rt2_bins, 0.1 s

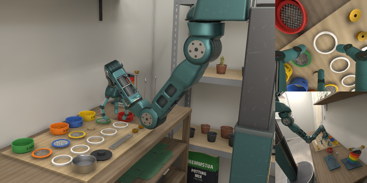R 502 -110 64, 0 0 -100, -46 89 0, 82, tips 0 -49 152, 42 24 152, -43 25 152. Base. Camera -184 979 509, 45 -86 -25, -88 -47 2

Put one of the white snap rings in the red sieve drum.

0 127 139 128 128 127 142 114 128 128 128 128 128 128 128 128 128 128 128 128
